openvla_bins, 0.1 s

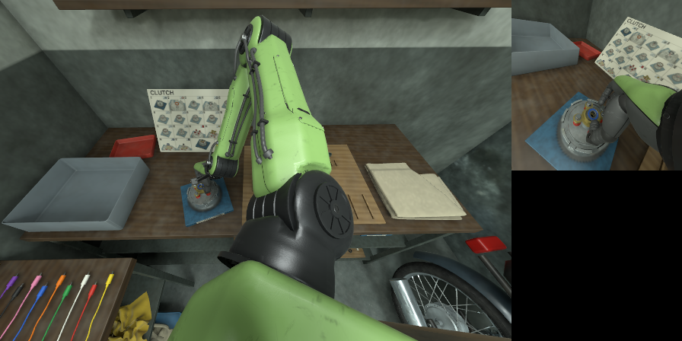R -206 55 651, -24 70 67, -55 -67 50, 22, tips 17 21 107, 16 73 108, 7 44 74, -10 40 66. Base. Head -66 52. Camera 657, 0 -61 -79

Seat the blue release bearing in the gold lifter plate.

128 129 129 128 129 128 57 128 128 128 128 128 128 128 128 128 128 128 128 128 128 128 128 128
